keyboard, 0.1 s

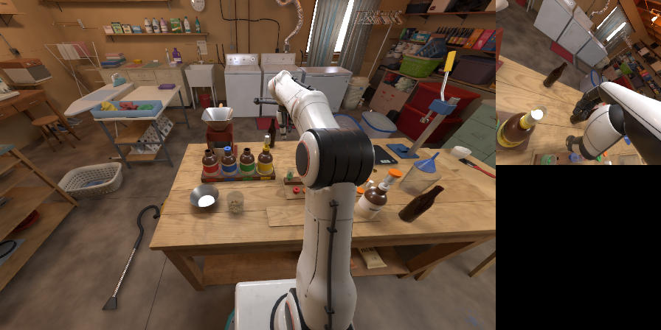R 196 439 749, 16 99 -6, 38 0 93, 50, tips 21 31 176, 34 102 178, 9 102 178, -14 57 94, -30 56 85. Base. Camera 748, 0 66 75, 100 0 0

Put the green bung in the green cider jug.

> d23 f10 s4 e2 j1
